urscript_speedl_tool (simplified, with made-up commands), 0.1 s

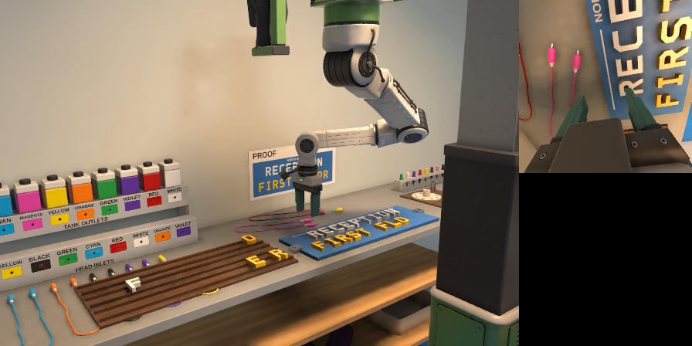R 149 469 1445, 0 100 0, 57 0 -82, 64. Base. Camera 1406, -1 23 97, 100 2 0

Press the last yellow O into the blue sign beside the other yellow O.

speedl(in_tool([-0.257, -0.041, 0.005, 0.00, 0.00, 0.00]), a=5)
rq_move(81)
set_base([0.000, 0.000, 0.00])
